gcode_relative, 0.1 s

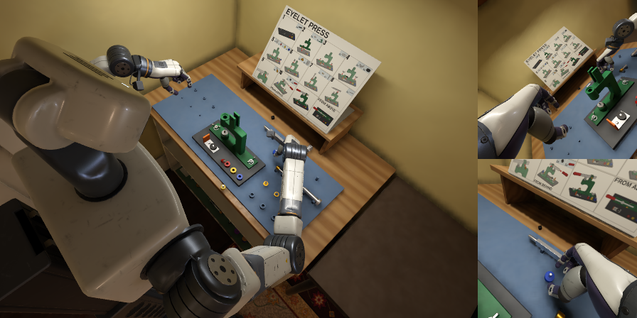R 625 23 56, -8 33 -94, 97 24 0, 21, tips 15 22 124, 15 72 125, 7 44 74, -10 40 66, -21 39 60. L 418 361 273, 31 -12 -94, -89 32 -34, 24, tips 15 -20 124, 15 -74 126, 6 -44 74, -10 -40 66, -22 -39 59. Base. Camera 71 -276 961, 38 35 -86, 74 -67 5

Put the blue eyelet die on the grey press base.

T1 G91 G1 X-0.1 Y2.3 Z-4.9 A0.0 B0.0 C0.0 S21.6
T2 G91 G1 X0.0 Y0.0 Z0.0 A0.0 B0.0 C0.0 S24.4
